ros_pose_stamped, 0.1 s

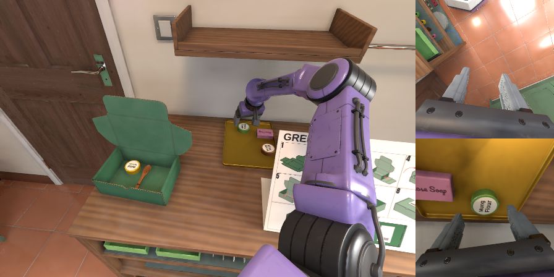R 508 -673 56, 31 -19 -93, 53 85 0, 79. L 455 278 199, 0 0 -100, 0 100 0, 56. Base. Head -44 43. Camera 110 -57 608, 53 -51 -68, -69 -72 0
right_pose: {position: {x: 0.5075, y: -0.6728, z: 0.0560}, orientation: {x: 0.274, y: 0.944, z: -0.051, w: 0.177}}
right_gripper: {position: 0.0786}
left_pose: {position: {x: 0.4552, y: 0.2781, z: 0.1988}, orientation: {x: 0.001, y: 1.000, z: -0.002, w: 0.001}}
left_gripper: {position: 0.0556}
base: {forward: 0.0000, left: 0.0000, turn_left: 0.000}
head: {pan: -0.768, tilt: 0.744}

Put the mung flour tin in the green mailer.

right_pose: {position: {x: 0.5052, y: -0.6698, z: 0.0398}, orientation: {x: 0.224, y: 0.957, z: -0.041, w: 0.179}}
left_pose: {position: {x: 0.4552, y: 0.2780, z: 0.1989}, orientation: {x: 0.001, y: 1.000, z: -0.002, w: 0.001}}
